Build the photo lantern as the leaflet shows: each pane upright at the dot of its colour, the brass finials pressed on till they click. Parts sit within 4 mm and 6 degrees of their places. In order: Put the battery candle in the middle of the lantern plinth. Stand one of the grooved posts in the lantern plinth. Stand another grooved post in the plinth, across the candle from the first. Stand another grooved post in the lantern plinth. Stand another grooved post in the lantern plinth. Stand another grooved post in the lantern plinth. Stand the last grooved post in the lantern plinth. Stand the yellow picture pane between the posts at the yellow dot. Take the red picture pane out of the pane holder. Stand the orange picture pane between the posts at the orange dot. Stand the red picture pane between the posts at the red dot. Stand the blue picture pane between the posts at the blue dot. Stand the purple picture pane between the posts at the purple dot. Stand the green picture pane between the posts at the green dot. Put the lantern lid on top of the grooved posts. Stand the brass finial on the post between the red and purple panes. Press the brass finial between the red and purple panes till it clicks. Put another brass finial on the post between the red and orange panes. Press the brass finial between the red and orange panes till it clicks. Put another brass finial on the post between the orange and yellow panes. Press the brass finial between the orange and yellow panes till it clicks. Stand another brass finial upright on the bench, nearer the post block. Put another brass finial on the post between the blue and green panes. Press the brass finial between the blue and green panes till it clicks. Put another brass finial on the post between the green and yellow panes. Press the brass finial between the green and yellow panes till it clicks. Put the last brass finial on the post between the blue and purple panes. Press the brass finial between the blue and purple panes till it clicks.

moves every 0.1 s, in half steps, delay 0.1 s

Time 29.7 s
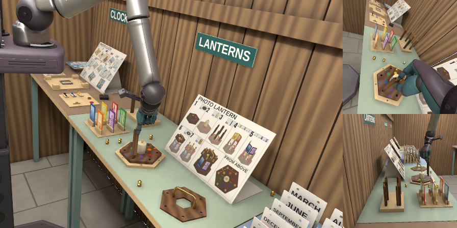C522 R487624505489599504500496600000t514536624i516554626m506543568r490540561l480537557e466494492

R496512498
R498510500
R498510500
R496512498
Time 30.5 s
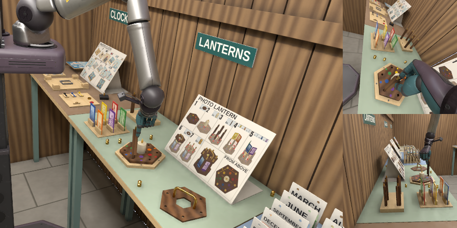C522 R487627505489599504500496600000t514536624i516554626m506543568r490540561l480537557e467496491

hold
R498496500
R498492500
R498490500
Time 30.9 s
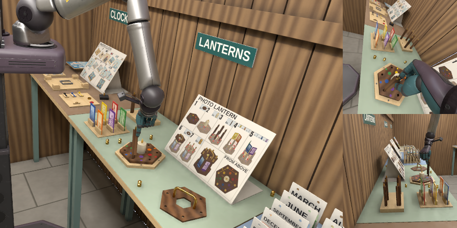C522 R487626505489599504500496600000t514536624i517554625m506543568r490540561l480537557e467496492

hold
hold
hold
hold
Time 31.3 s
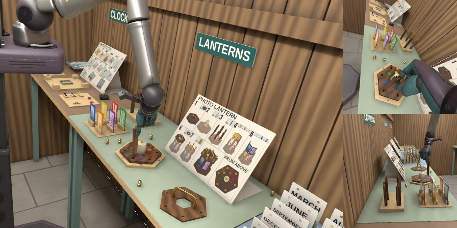C522 R487626505489599504500496600000t514536624i517553625m506543568r490540561l480537557e467495492

hold
hold
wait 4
R496500502
hold
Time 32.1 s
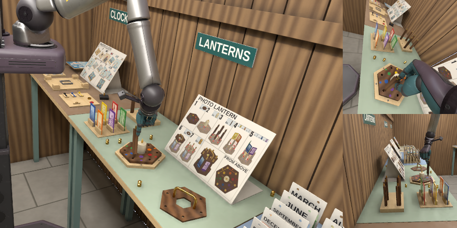C522 R487626505489599504500496600000t514535624i517554625m506543568r490540561l480537557e467495492

hold
hold
R498498498502502504500
R499498494503506506500
R501498492505508508500
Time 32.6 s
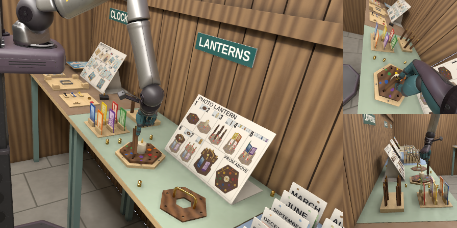C522 R487626505488599504501496600000t514535624i517554625m506543568r490540561l480537557e467495492

R501498492505508508500
hold
hold
hold
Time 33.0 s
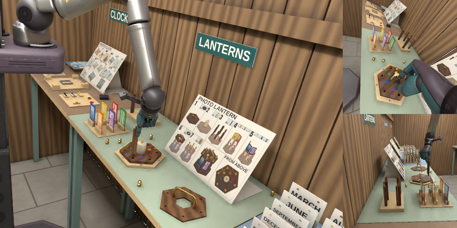C522 R487626504484598507505494600000t514535624i517554625m506543568r490540561l480537557e467497491

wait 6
R498500500
R498502500
R498504500
R498506500
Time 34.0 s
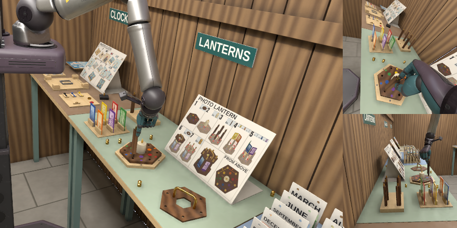C522 R487626504484598507505494600000t514535624i517554625m506543568r490540561l480537557e467497490

R498506500
R498506500
R498508500
R496510500
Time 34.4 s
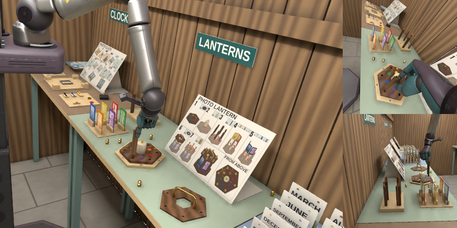C522 R488627504484599507505494600000t514535624i517554625m506543568r490540561l480537557e468498490

R496510500
hold
hold
R494500499
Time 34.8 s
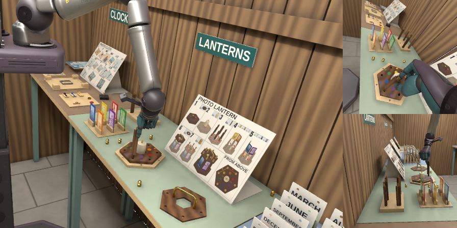C522 R488627504485599507505494600000t514536624i517554625m506543568r490540561l480537557e468498490

R494492499
R494490499
hold
hold
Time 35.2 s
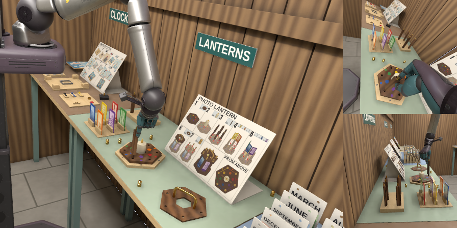C522 R487626504484598507505494600000t514535624i517554625m506543568r490540561l480537557e467497491

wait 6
R498498500
hold
hold
R498502500
R498504500
R498508500
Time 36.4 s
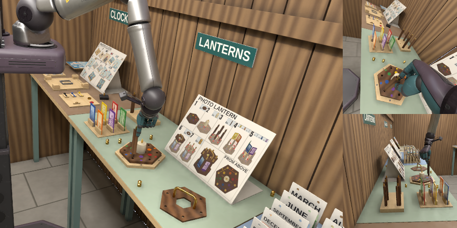C522 R487626504484598507505494600000t514535624i517554625m506543568r490540561l480537557e467498491

R498508500
R498508500
R496506500
hold
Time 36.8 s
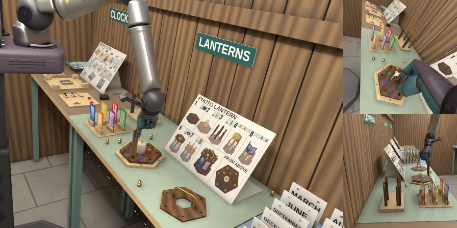C522 R487628504484599507505494600000t514535624i517554625m506543568r490540561l480537557e468499490

hold
hold
R498504500
R498510500
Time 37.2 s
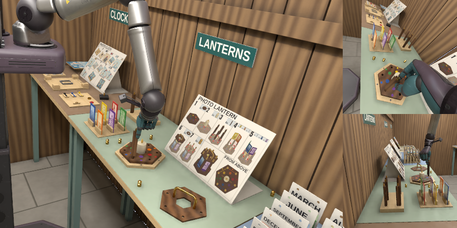C522 R487628504484599507505494600000t514535624i517554625m506543568r490540561l480537557e468499490

R498512500
R498512500
R498510500
R498508500
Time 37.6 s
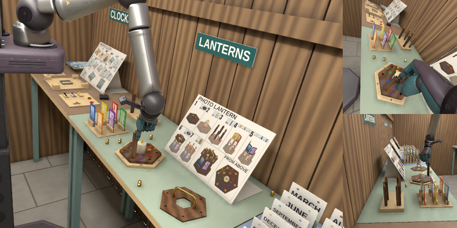C522 R487631504484598507505494600000t514535624i517554625m506543568r490540561l480537557e469501490

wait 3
Rt502513496i502487495l500499501
Rt501505499i501495499
Rt500499500i500501500l500501500
Rt500497500i500503500l500501499
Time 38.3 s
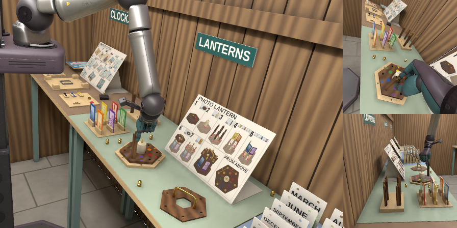C522 R487631504484599507505494600000t513534624i517555626m506543568r490540561l480537558e469502490

Rt500495499i499505499
Rt502485500i499518499m500500502r500500502l500501501
Rt502488500i499516500
Rt501493500i499511500m500501503l500501502
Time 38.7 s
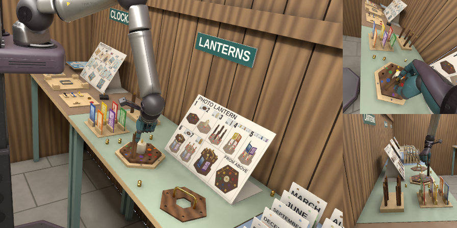C522 R487631504484598507505494600019t515522624i516569625m506543570r490540562l479538558e469502490

Rm500500502r500500502
Rt500501500m500500502r500500502
Ri500499500m500500502r500500502
Rm500500502r500500502
R498494500m500500502e497494494
R496472500e492476497
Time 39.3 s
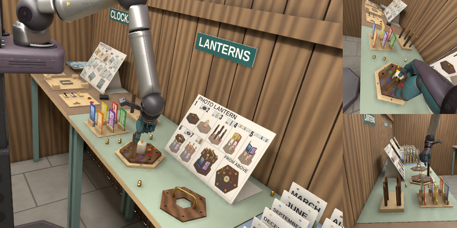C522 R487631504484598507505494600021t515522624i515572625m506543573r491540565l479539559e469502490

R496446500500502500500e482452504
R496414504500510498500e469422509
R497392514500518498500e455400516
R496386539500526496500e446392525
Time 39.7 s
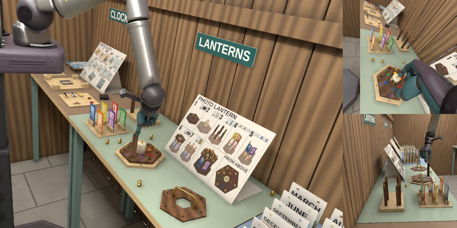C522 R487616505486599508512494599021t515522624i515571625m506543574r491540566l479539559e464490491

R494396567500530496500e441396536
R491418595498532496500e444412543
R490440611498532498500
R489464624498532498500
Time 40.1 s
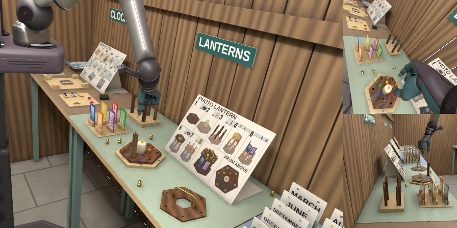C522 R487603519489599509528495596021t515522624i515571625m506543574r491540566l479539559e455474498

R492480627500532496500
R490490631500532496500
R490494631498532496500
R490496631498530496500
